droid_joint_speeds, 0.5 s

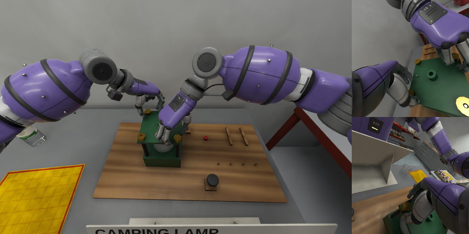R joints 108 31 -84 98 114 -73 -63, 420 2 937, 0 1 -100, -57 82 1, 41, tips 15 19 124, 24 75 126, 6 75 125, -10 40 66. L joints 91 44 -61 104 75 -67 -2, 532 90 937, 0 0 -100, -57 82 0, 45, tips 18 -16 125, 24 -75 125, 7 -76 126, -10 -40 66. Torso joints 407. Base. Head 0 47. Camera 174 0 1287, 68 0 -73, 0 -100 0

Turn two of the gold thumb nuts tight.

[0.00, 0.01, 0.00, 0.01, 0.00, 0.00, 0.00, 0.57, 0.000, 0.000, 0.000, 0.000, 0.000, 0.000, 0.000, 0.000, 0.000, 0.000, 0.000, 0.000, -0.01, 0.04, 0.02, -0.02, 0.05, 0.01, -0.07, 0.56, -0.003, -0.006, 0.001, 0.000, 0.000, 0.000, 0.000, 0.000, 0.000, 0.000, 0.000, 0.000, 0.000, 0.000, 0.000, 0.000, 0.00, 0.00]
